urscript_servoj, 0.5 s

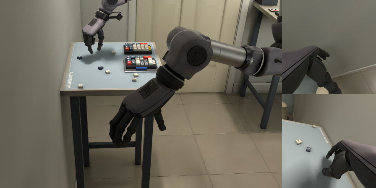R joints -12 36 88 58 -45 -36, 390 -452 59, -1 1 -100, 92 40 0, 18, tips 15 23 125, 23 70 126, 5 43 74, -11 40 66, -27 38 59. L joints 1 25 109 21 -71 8, 487 386 214, 0 0 -100, -100 0 0, 96, tips 15 12 123, 26 -105 124, 5 -106 125, -16 -106 122, -40 -102 103. Torso joints 627. Base. Camera 724 992 700, -32 -80 -51, -94 35 4
servoj([-0.2015, 0.6310, 1.5330, 1.0139, -0.7804, -0.6241]) # right
rq_move(207) # right
set_thumb([0.015, 0.023, 0.125]) # right
set_index([0.023, 0.070, 0.126]) # right
set_middle([0.005, 0.043, 0.074]) # right
set_ring([-0.011, 0.040, 0.066]) # right
set_little([-0.027, 0.038, 0.059]) # right
servoj([0.0103, 0.4361, 1.8953, 0.3673, -1.2341, 0.1431]) # left
rq_move(0) # left
set_thumb([0.015, 0.012, 0.123]) # left
set_index([0.026, -0.105, 0.124]) # left
set_middle([0.005, -0.106, 0.125]) # left
set_ring([-0.016, -0.106, 0.122]) # left
set_little([-0.040, -0.102, 0.103]) # left
set_torso([0.627])
set_base([0.000, 0.000, 0.0000])

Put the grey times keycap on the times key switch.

servoj([0.0588, 0.5281, 1.1864, 0.8723, -0.7158, -0.5371]) # right
rq_move(206) # right
set_thumb([0.015, 0.024, 0.125]) # right
set_index([0.022, 0.070, 0.126]) # right
servoj([0.0090, 0.4374, 1.8955, 0.3694, -1.2337, 0.1437]) # left
set_base([0.000, 0.000, -0.0001])
